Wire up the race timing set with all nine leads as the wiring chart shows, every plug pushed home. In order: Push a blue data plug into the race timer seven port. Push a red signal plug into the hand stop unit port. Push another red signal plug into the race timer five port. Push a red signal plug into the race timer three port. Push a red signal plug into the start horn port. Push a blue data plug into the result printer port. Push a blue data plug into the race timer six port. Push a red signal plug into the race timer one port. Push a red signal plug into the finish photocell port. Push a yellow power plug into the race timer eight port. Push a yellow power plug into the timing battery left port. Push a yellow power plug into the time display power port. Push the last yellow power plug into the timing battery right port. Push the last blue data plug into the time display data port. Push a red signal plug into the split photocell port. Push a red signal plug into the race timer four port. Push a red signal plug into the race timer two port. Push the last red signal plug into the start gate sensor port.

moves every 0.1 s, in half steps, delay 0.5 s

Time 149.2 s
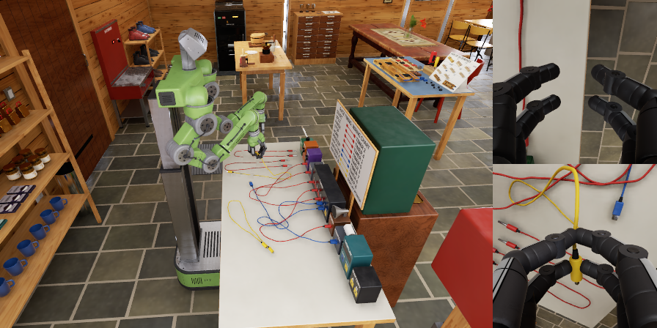C535 R513730594517598510407520468000t518497645i518506646m482512645r482490646e445706552 L516753707500600500496500600030t518523647i518477647m482477647r482523647e457714663

R557504400503570503500e543492494
R556506396503570505500e549486490
R554510392505570507500e552480483 Le500500500
R539518385504570511500
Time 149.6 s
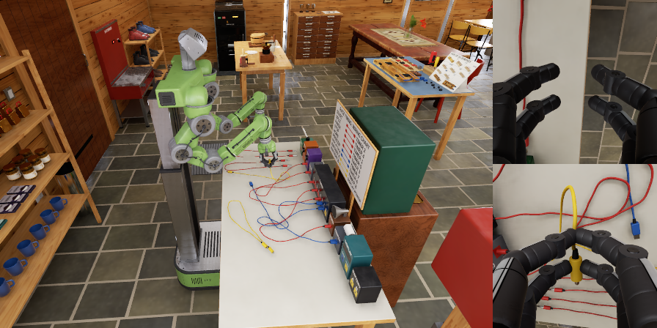C535 R525731577517598505402517510000t518497645i518506646m482512645r482490646e450707553 L516753706500600500496500600030t518523647i518477647m482477647r482523647e457714663

R524528381502570514500
R521560391503568518500
R531586407504564521500
R559594427502558514500e576510466
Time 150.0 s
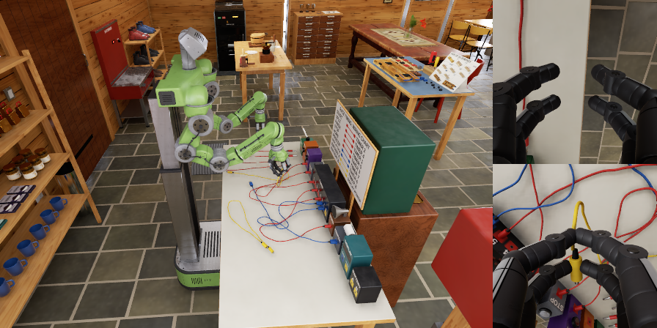C535 R538732557515599500418513556000t518497645i518506646m482512645r482490646e459705552 L516753706500600500496500600030t518523647i518477647m482477647r482523647e456713663

R586586444499552504500e583502470
R593576462498542499500
R581568476500530497500
R560556489498516496500
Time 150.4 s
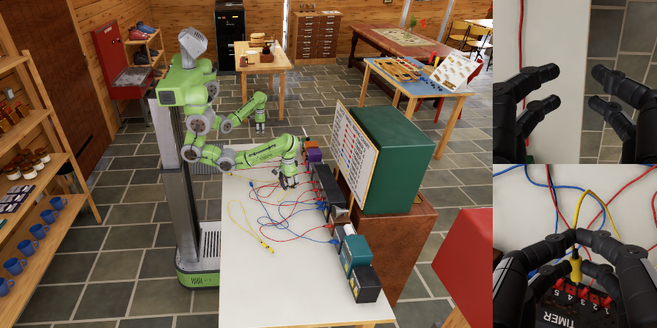C535 R544739534504600499454503589000t518497645i518506646m482512645r482490646e470704546 L516753706500600500496500600030t518523647i518477647m482477647r482523647e456714663

R538546497
R517526501
hold
R499500502
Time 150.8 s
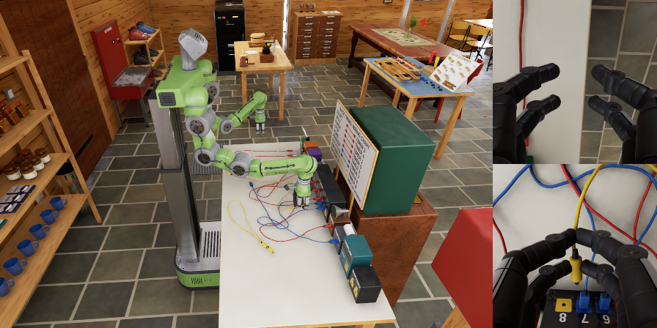C535 R561759520495600500491499600000t518497645i518506646m482512645r482490646e491705538 L516753706500600500496500600030t518523647i518477647m482477647r482523647e457714663

hold
R499500502501500498500
hold
R513500500500502497500
